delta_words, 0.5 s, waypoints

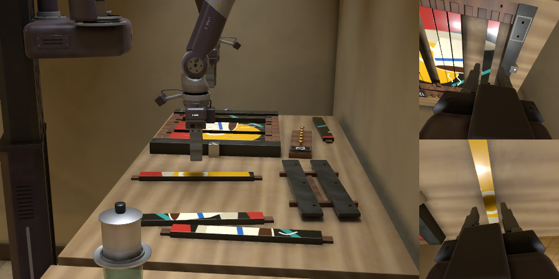R -33 385 1279, 0 100 1, 0 1 -100, 51. L 5 303 1843, 0 100 0, 13 0 99, 41. Base. Camera 456, 0 26 96, 100 0 0

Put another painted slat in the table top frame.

R down 4 near 1 tipaway 0 L away 1 B500500500
